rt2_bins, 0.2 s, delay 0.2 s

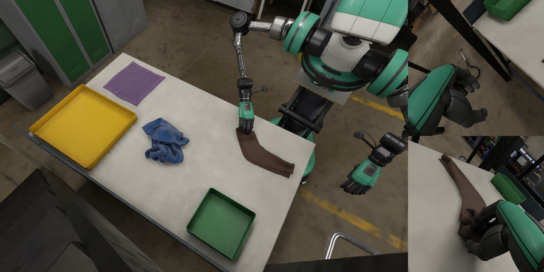R 431 -189 24, 19 17 -97, 70 66 26, 27, tips 16 27 124, 21 67 125, 4 70 125, -13 66 121, -27 69 109. L 480 295 150, -2 -1 -100, -100 0 2, 41, tips 15 -19 124, 21 -75 125, 4 -74 125, -13 -75 122, -28 -77 109. Base. Camera 1090 26 1044, -40 -30 -86, -62 79 1

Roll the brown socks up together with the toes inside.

0 130 130 127 128 128 128 210 129 129 128 128 125 128 128 125 128 128 126 128 128 126 128 128 128 128 128 128 128 148 128 128 128 128 128 128 128 128 128 128 128 128 128 128 128 128 128 128
